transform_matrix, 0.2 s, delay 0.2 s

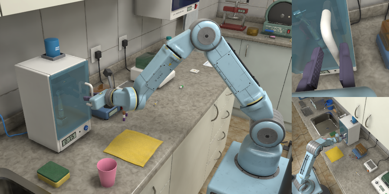R 678 223 195, 98 0 -21, 0 -100 0, 28. Base. Camera -1 979 724, 44 -76 -47, -86 -51 3
matrix: 0.209 0.002 0.978 0.678 0.001 -1.000 0.002 0.223 0.978 0.000 -0.209 0.195; gripper: 0.028
base: 0.000 0.000 0.000

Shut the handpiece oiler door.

matrix: 0.209 0.002 0.978 0.639 0.001 -1.000 0.002 0.220 0.978 0.000 -0.209 0.201; gripper: 0.063
